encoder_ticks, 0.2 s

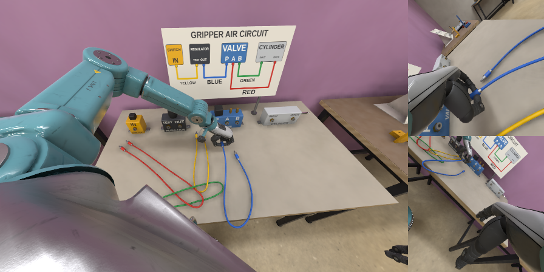R joints 108 105 -118 127 94 -45 -27, 330 -372 977, 0 0 -100, 73 68 0, 96, tips 15 -12 123, 21 106 124, 4 106 125. L joints 98 49 -125 104 71 -23 19, 480 189 902, -2 0 -100, -68 73 1, 0, tips 18 -36 105, 18 -58 107, 6 -45 63. Torso joints 354. Base. Head 34 49. Camera 117 44 1408, 55 37 -75, 56 -83 0
3282,3242,701,3491,3117,1531,1740,96,15,-12,123,21,106,124,4,106,125,3165,2608,630,3230,2856,1791,2263,0,18,-36,105,18,-58,107,6,-45,63,354,0,0,2048,2436,2603

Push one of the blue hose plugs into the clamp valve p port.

3281,3242,700,3491,3117,1533,1740,96,15,-12,123,21,106,124,4,106,125,3121,2613,675,3125,3126,1793,1922,0,20,-53,95,22,-41,96,6,-45,63,355,0,0,2048,2435,2603
